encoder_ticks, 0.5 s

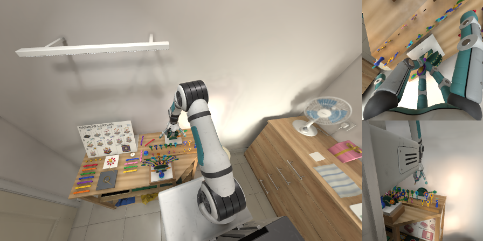R joints -1 48 98 11 32 2, 617 33 200, 4 10 -99, 98 -18 2, 3, tips 0 -7 147, 101 -33 138, 6 8 147, -7 9 147, -102 -33 138. Torso joints 873. Base. Camera 18 162 1037, 63 -22 -74, -32 -95 0
2039,2597,3162,2168,2412,2076,3,0,-7,147,101,-33,138,6,8,147,-7,9,147,-102,-33,138,873,0,0,2048

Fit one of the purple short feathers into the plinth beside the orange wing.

2193,2767,2949,2403,2538,1746,0,0,-3,145,102,-33,138,2,4,144,-4,5,145,-102,-33,138,873,0,0,2048
